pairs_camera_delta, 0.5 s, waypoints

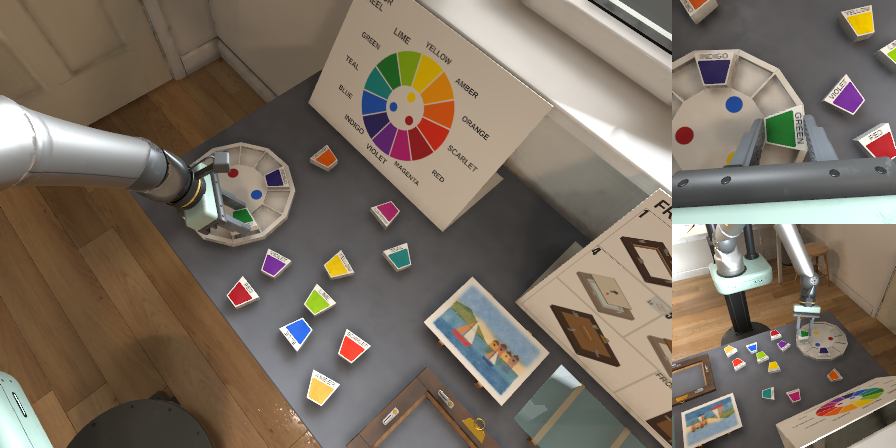R -178 -13 787, 48 32 82, 29 82 -49, 42. Camera 771, 3 -42 -91

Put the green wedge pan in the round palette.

position x=+1 y=+2 z=+6 rotation rx=+0.1 ry=+0.0 rz=+0.0 grip=-10
